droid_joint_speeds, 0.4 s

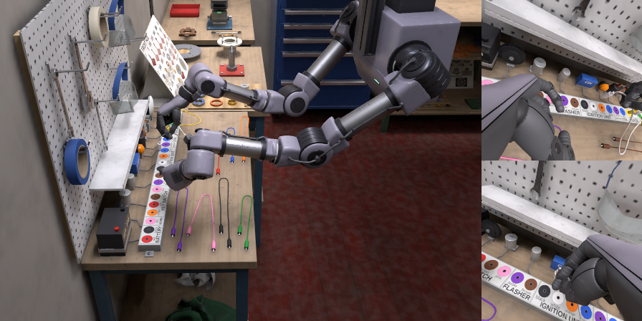R joints 40 -14 75 -7 -74 19, 692 -128 146, 6 27 -96, 99 -16 2, 0, tips 11 50 120, 20 44 121, 5 55 126, -12 43 56, -28 40 51. L joints 47 -6 56 40 -79 31, 670 31 124, -30 -83 -47, -90 8 42, 16, tips 15 -25 108, 23 -68 110, 5 -44 74, -11 -40 66, -27 -38 59. Torso joints 523. Base. Camera 731 1296 1000, -16 -81 -56, -98 19 0

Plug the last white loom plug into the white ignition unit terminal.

[-0.15, 0.23, 0.41, 1.15, -0.25, -0.45, 1.00, 0.000, 0.000, 0.000, 0.000, 0.000, 0.000, 0.000, 0.000, 0.000, 0.000, 0.000, 0.000, 0.000, 0.000, 0.000, -0.04, 0.15, -0.30, 0.95, 0.19, -0.61, 0.83, 0.000, 0.000, 0.000, 0.000, 0.000, 0.000, 0.000, 0.000, 0.000, 0.000, 0.000, 0.000, 0.000, 0.000, 0.000, 0.000, 0.000, 0.000, 0.000]
